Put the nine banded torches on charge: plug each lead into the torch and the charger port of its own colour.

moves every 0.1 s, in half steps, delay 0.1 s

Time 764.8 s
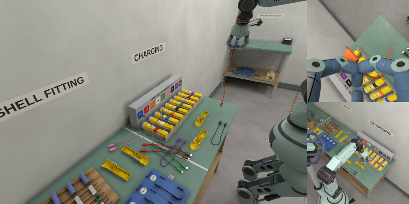C532 R613556476519588543464547419000t500494631i507504633m492504633e676495406

hold
hold
hold
hold
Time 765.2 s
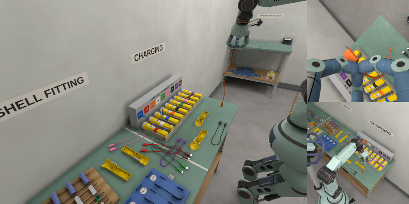C532 R613556476519588543464547419000t500494631i507504633m492504633e676495406

hold
hold
hold
hold
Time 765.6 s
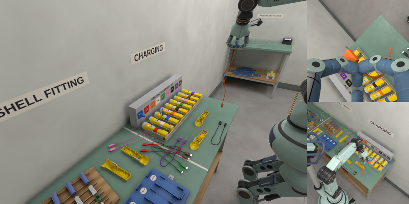C532 R613556476519588543464547419000t500494631i507504633m492504633e676495406

hold
hold
hold
hold
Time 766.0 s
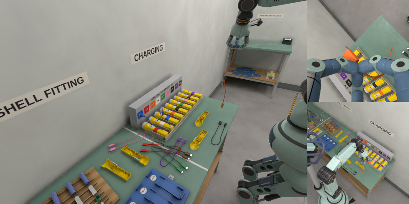C532 R613556476519588543464547419000t500494631i507504633m492504633e676495406

hold
R494500497500498502500
R489500493498494502500
R481500488496490502500
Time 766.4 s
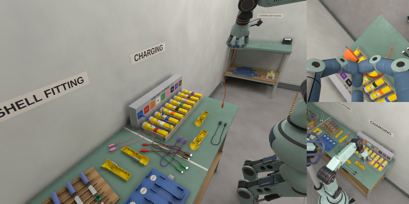C532 R612556476519588543464547419000t500494631i507504633m492504633e676495406

R471500483496486502500
R464500478496480502500
R458500474494474501500
R451500469494468501500
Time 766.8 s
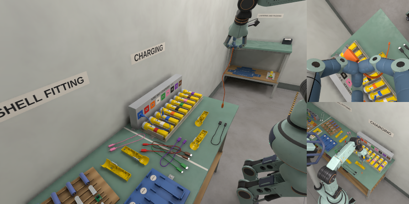C532 R606556472513590542473544414000t500494631i507504633m492504633e675495407

R443500464494464501500
R434498459492458501500
R428498455494454501500
R420498450496450502500
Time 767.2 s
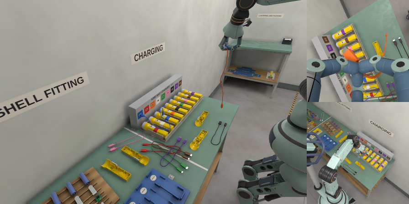C532 R591556463500592539502539408000t500494631i507504633m492504633e673496409

R415498448496446500500
R419500448498448500500
R424500451500452502500
R434498458500456502500
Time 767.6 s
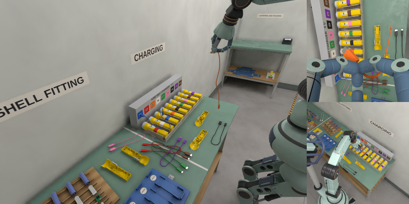C532 R573555451486593534537537415000t500494631i507504633m492504633e666497411

R439498462500460502500
R447498467502468502500
R455498472502472502500
R464500474502478504500
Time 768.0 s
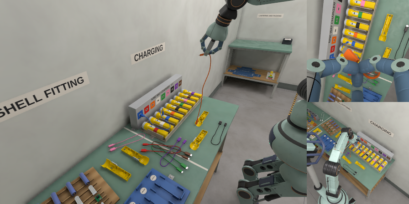C532 R561555444477592530557538427000t500494631i507504633m492504633e661497411

R470500481502484504500
R479498486502488502500
R487500491
R494500495500498502500
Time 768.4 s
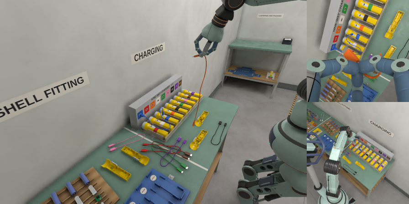C532 R554555439471591528566540437000t500494631i507504633m492504633e658498412

R498500500
hold
hold
hold
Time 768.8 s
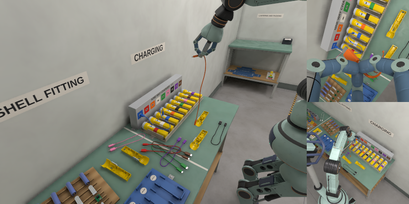C532 R553555439470591528566541437000t500494631i507504633m492504633e658498412

hold
hold
hold
hold
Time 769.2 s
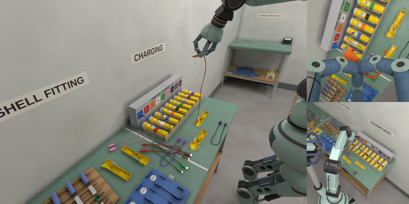C532 R553555439470591528566541437000t500494631i507504633m492504633e658498412

hold
hold
hold
hold
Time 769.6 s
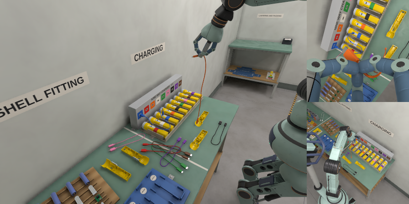C532 R553555439470591528566541437000t500494631i507504633m492504633e658498412

hold
hold
hold
hold
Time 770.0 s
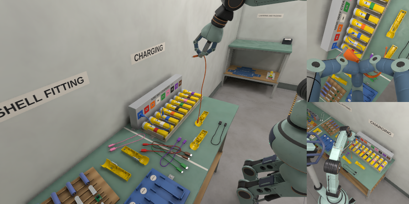C532 R553555439470591528566541437000t500494631i507504633m492504633e658498412

hold
hold
hold
hold
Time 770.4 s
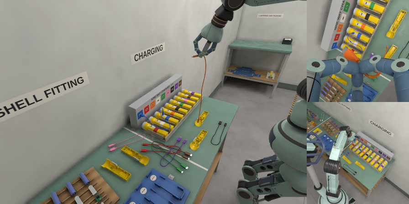C532 R553555439470591528566541437000t500494631i507504633m492504633e658498412

hold
hold
hold
hold
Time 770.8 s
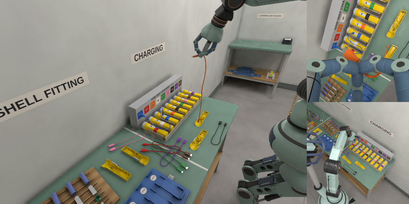C532 R553555439470591528566541437000t500494631i507504633m492504633e658498412

hold
hold
hold
hold
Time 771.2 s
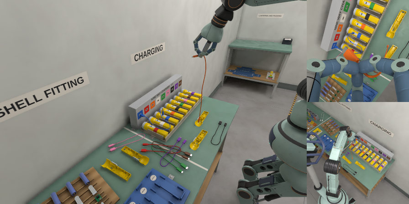C532 R553555439470591528566541437000t500494631i507504633m492504633e658498412

hold
hold
hold
hold
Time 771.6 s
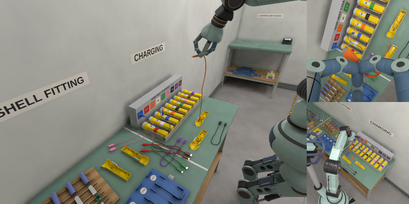C532 R553555439470591528566541437000t500494631i507504633m492504633e658498412

hold
R500502500
R500506502
R500508502
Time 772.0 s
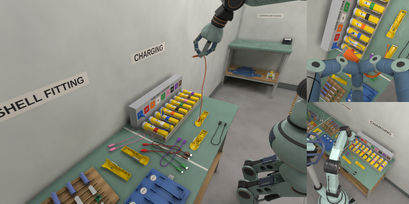C532 R553555439470591528566541437000t500494631i507504633m492504633e658498412

R498514502
R494534499500498500500
R488556499502498500500
R482578496504496500500
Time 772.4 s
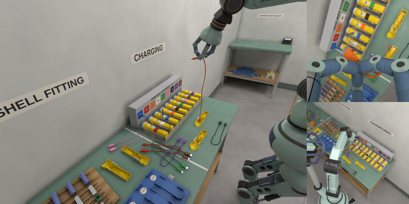C532 R553559439470591528566541437000t500494631i507504633m492504633e658498412

R474592494504494500500
R463598488506494501500
R451600485506492503500
R440598480506492503500
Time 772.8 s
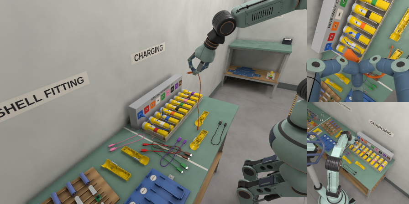C532 R547578438469590530568543441000t500494631i507504633m492504633e650500412

R435588482508492503500
R432586494508490505500
R435584508508490505500
R441582525506490505500
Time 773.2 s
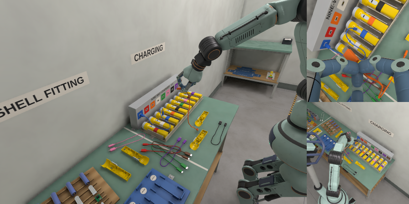C532 R533599435465588532571547448000t500494631i507504633m492504633e634508412

R448582541506492505500
R452580556508492505500
R456578560506492505500
R458576562505494507500
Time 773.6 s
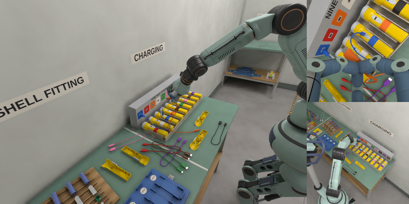C532 R521617443461586534573551455000t500494631i507504633m492504633e619518415

R460574558507496509500
R468560543509498513500
R475544528510500517500
R482530518510500517500
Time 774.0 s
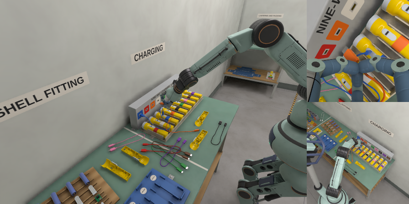C532 R512633454455582537572557460000t500494631i507504633m492504633e609530421

R485526513509500515500
R485522511507500513500
R487518509505500511500
R491514507503500506500
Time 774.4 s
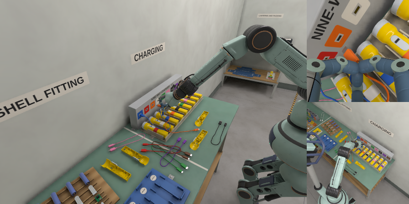C532 R508640458446573542564568464000t500494631i507504633m492504633e605536422

R493510505502500504500
R496508504
hold
R500500500
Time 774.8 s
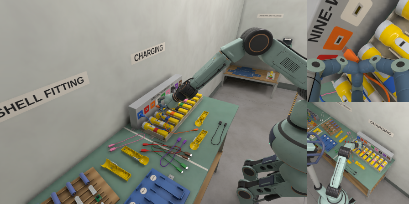C532 R507642459444571543563570465000t500494631i507504633m492504633e604537422

hold
hold
R495498506502500500500
R491496511504502500500
R489494513506502501500
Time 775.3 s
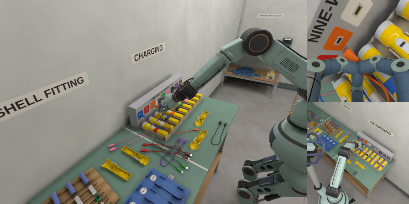C532 R506642459444571543562570466000t500494631i507504633m492504633e603538422

R489494513
R491498509502500500500
R491502505
R492504501
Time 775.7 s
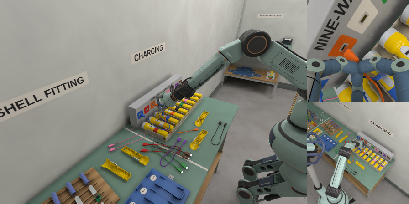C532 R504641462445570545562571467000t500494631i507504633m492504633e602539423

R492506501
R492506501
R492506503
R491504505
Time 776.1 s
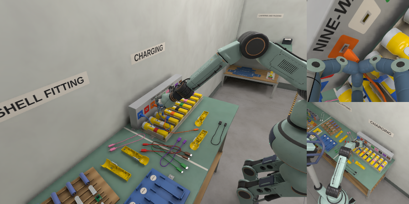C532 R502642462445570546562571467000t500494631i507504633m492504633e602541423

R491500507
R487500511
R485500513
R487500513
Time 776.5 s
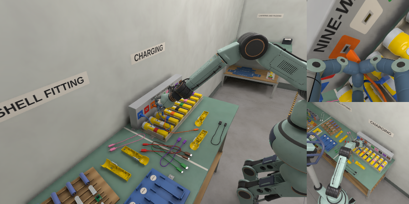C532 R501642462445570545562571467000t500495631i507506632m492505632e601542423

R487502513
hold
hold
R489504511502500500500
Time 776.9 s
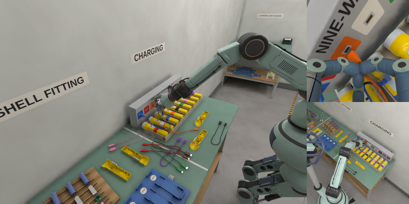C532 R501642463445570545562571467000t500496630i508506632m492506632e601542423

hold
R491504509
R495504506
R502502500
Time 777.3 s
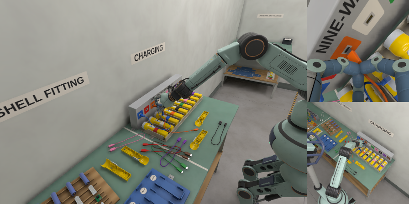C532 R501642463445570546562571467000t500495630i507506632m492506632e601542423

R506502497
R509500493
R511498491
R509498493i487492489
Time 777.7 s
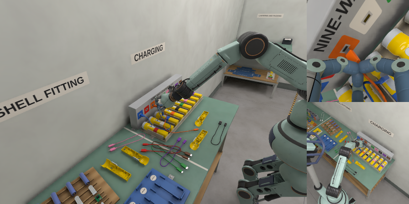C532 R503642462445569546562571467000t500494631i507505633m492504633e602540422

R504500496t500508494m514492488
hold
hold
hold
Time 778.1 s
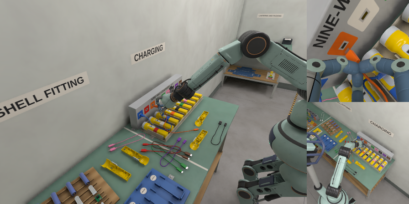C532 R504642461445569546562571467000t500494631i507504633m492504633e602540422

hold
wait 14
R504500502506502505500
R504498504511504509500
R502498504513504511500
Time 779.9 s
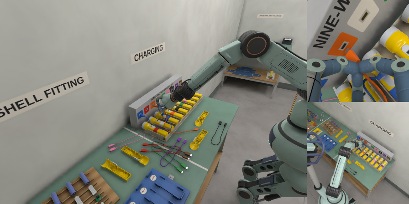C532 R504642461444568547561572468000t500494631i507504633m492504633e602540422

R500498502511502513500
R498500502
R496502502502500502500
R496502502
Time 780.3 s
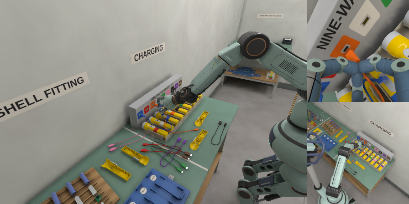C532 R504641462440560553555579473000t500494631i507504633m492504633e601541421

R494504501
R492506501
R492506503
R491504505
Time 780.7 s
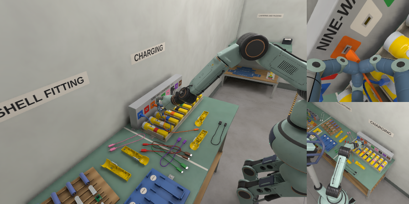C532 R502642462440560553555579473000t500494631i507504633m492504633e600543421

R491500507
R489498509
R487498511
R489500511
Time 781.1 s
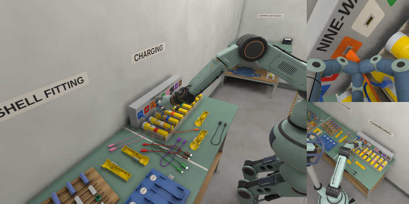C532 R501642463440560553555579473000t500495631i507505633m492504633e600543421

hold
hold
R487502511
R485502515
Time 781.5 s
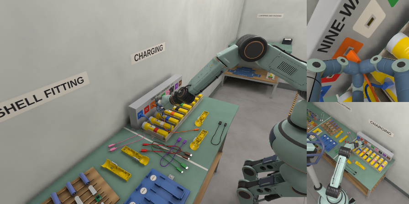C532 R501642463440560553555579473000t500495631i508505632m492505632e600543421

R482502516
R482502516
R487504513
R489500511
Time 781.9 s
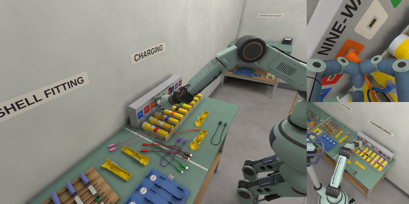C532 R500642464440560553555579473000t500496630i508506632m492506632e599545422

R493500509
R497500506
R502498502
R504498498
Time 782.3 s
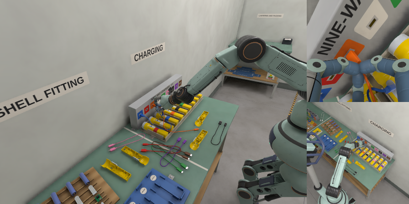C532 R500642464440560553555579473000t500495630i508506632m492505632e599544422

R504500500
hold
R502500500
hold
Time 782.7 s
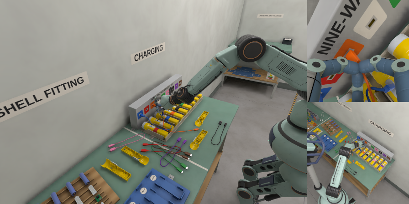C532 R500642464440560553555579473000t500495631i507505633m492504633e599544422

Rm514492489
Rt500503496i492495492m510495492
Rt500495500i500500497m501500497
Rt500490502i507504500m494504500
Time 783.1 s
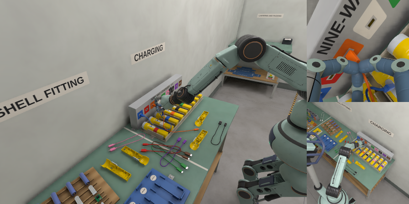C532 R500642464440560553555579473000t500494631i507504632m492504633e600544422

Rt500490502i508505501m493506501
Rm493506501
Rm497502500
Ri501501500
